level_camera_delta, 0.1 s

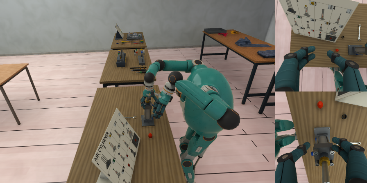R 59 755 1066, -1 100 1, -100 -1 -4, 58, tips 0 -38 146, 12 37 147, -12 37 147. L 75 604 778, -42 91 -2, -1 2 100, 30, tips 0 24 146, 12 -23 147, -12 -23 147. Base. Camera 940, -2 51 86, 100 3 0

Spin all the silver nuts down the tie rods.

R499500539500500500499t500501500i500500500m500500500 L500500501500500500499t500501500i500500500m500500500 B500500500
